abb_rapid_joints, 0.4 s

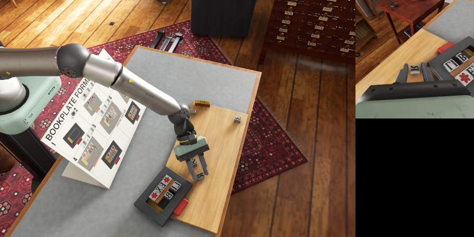R joints -6 71 4 59 -72 42 -74, 821 -27 43, 51 -54 -67, -72 -69 0, 34. Torso joints 594. Base. Camera 903 -435 927, -21 56 -80, 95 32 -3
MoveAbsJ [-6.0,71.0,4.0,58.6,-72.4,42.2,-73.6], vmax, fine, tool0;
g_MoveTo 33.8;
Set_torso [594.1];
Set_base [0.0,0.0,0.0];

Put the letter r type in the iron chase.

MoveAbsJ [-5.5,69.7,4.8,59.1,-71.5,42.6,-75.3], vmax, fine, tool0;
g_MoveTo 40.0;
